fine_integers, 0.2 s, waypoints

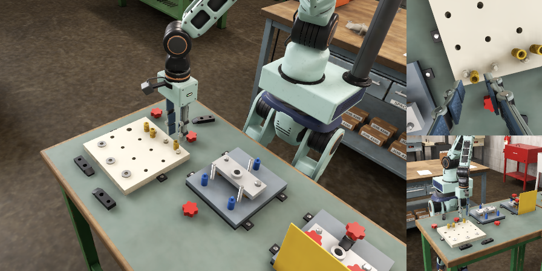R 450 -114 949, 0 0 -100, -1 -100 0, 37. Base. Camera 907 434 1543, -55 -53 -65, -73 68 7
44995,-11401,94890,-31410,156,-12,3678,0,0,0

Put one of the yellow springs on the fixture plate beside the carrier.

44995,-11401,94090,-31423,158,1,3676,-6,1,0
